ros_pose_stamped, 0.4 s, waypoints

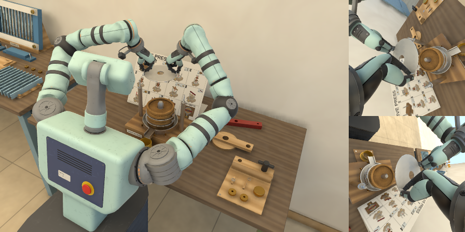R 537 -54 1138, 39 -5 -92, -34 92 -19, 0, tips 13 34 103, 14 44 103, 5 38 53. L 481 68 1136, 21 33 -92, -48 86 20, 0, tips 13 -34 103, 14 -43 103, 6 -38 53. Base. Camera -394 -504 1720, 71 34 -62, 46 -88 5
right_pose: {position: {x: 0.5375, y: -0.0535, z: 1.1380}, orientation: {x: -0.190, y: 0.961, z: -0.064, w: 0.192}}
right_gripper: {position: 0.0000}
right_thumb: {thumb_x: 0.0132, thumb_y: 0.0344, thumb_z: 0.1032}
right_index: {index_x: 0.0141, index_y: 0.0441, index_z: 0.1032}
right_middle: {middle_x: 0.0054, middle_y: 0.0376, middle_z: 0.0530}
left_pose: {position: {x: 0.4810, y: 0.0676, z: 1.1364}, orientation: {x: -0.230, y: 0.952, z: 0.140, w: 0.144}}
left_gripper: {position: 0.0000}
left_thumb: {thumb_x: 0.0132, thumb_y: -0.0336, thumb_z: 0.1031}
left_index: {index_x: 0.0142, index_y: -0.0433, index_z: 0.1033}
left_middle: {middle_x: 0.0055, middle_y: -0.0381, middle_z: 0.0530}
base: {forward: 0.0000, left: 0.0000, turn_left: 0.000}

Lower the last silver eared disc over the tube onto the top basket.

right_pose: {position: {x: 0.5128, y: -0.0636, z: 1.0293}, orientation: {x: -0.002, y: 0.980, z: -0.099, w: 0.174}}
right_thumb: {thumb_x: 0.0159, thumb_y: 0.0559, thumb_z: 0.0925}
right_index: {index_x: 0.0178, index_y: 0.0265, index_z: 0.0939}
right_middle: {middle_x: 0.0054, middle_y: 0.0376, middle_z: 0.0529}
left_pose: {position: {x: 0.5058, y: 0.0698, z: 1.0272}, orientation: {x: -0.043, y: 0.979, z: 0.111, w: 0.166}}
left_gripper: {position: 0.0003}
left_thumb: {thumb_x: 0.0161, thumb_y: -0.0555, thumb_z: 0.0924}
left_index: {index_x: 0.0181, index_y: -0.0255, index_z: 0.0938}
left_middle: {middle_x: 0.0055, middle_y: -0.0375, middle_z: 0.0532}
base: {forward: -0.0001, left: 0.0001, turn_left: 0.000}
